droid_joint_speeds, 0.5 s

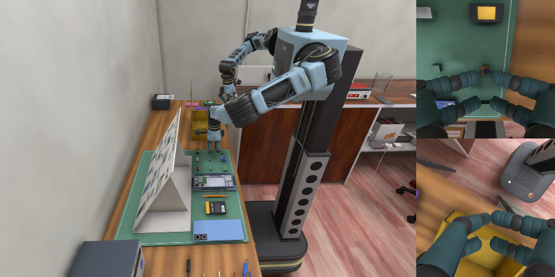R joints 30 82 -60 137 -114 83 116, 271 -292 140, -12 -7 -99, -51 86 0, 0, tips 1 0 133, 19 13 106, -19 13 105, -19 -12 105. L joints 65 13 -108 86 -115 66 -8, 379 4 17, 0 0 -100, 0 -100 0, 11, tips 19 13 109, 19 -13 109, -19 -13 109, -19 13 109. Torso joints 852. Base. Camera 458 913 676, -5 -84 -54, -100 5 2

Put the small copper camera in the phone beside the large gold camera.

[0.00, 0.00, 0.00, 0.00, 0.00, 0.00, 0.00, 1.00, 0.000, 0.000, 0.000, 0.000, 0.000, 0.000, 0.000, 0.000, 0.000, 0.000, 0.000, 0.000, -0.03, -0.02, -0.01, -0.05, 0.00, -0.02, -0.01, 0.91, 0.000, 0.000, 0.000, 0.000, 0.000, 0.000, 0.000, 0.000, 0.000, 0.000, 0.000, 0.000, 0.000, 0.000, 0.000, 0.000]
